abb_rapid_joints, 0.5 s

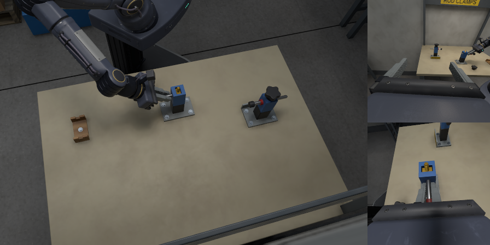R joints -67 -40 -103 107 -7 49 89, 364 -423 117, 52 53 -67, 71 -71 0, 11. L joints 40 -17 -5 133 69 77 49, 338 230 326, 69 -71 -16, -72 -69 -4, 110. Torso joints 533. Base. Camera 647 -891 1074, -17 39 -90, 87 50 5
T_ROB_R: MoveAbsJ [-67.0,-40.1,-102.6,106.8,-7.0,49.1,89.0], vmax, fine, tool0;
T_ROB_R: g_MoveTo 11.2;
T_ROB_L: MoveAbsJ [40.0,-16.9,-5.4,133.4,69.0,76.6,49.0], vmax, fine, tool0;
T_ROB_L: g_MoveTo 110.0;
Set_torso [533.2];
Set_base [0.0,0.0,0.0];

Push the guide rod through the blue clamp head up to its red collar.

T_ROB_R: MoveAbsJ [-66.6,-40.3,-102.3,107.1,-7.0,48.8,88.6], vmax, fine, tool0;
T_ROB_R: g_MoveTo 31.2;
